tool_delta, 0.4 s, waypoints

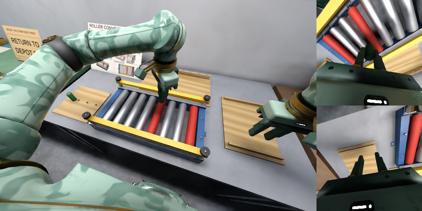R 320 313 134, 1 100 1, -95 1 30, 33. L 16 304 292, -2 100 0, -39 -1 92, 25. Base. Head 17 52. Camera 469, 0 79 62, 100 0 0

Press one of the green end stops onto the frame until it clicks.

R500500500500500500500 L360413501500499500475 B500500500 E499500
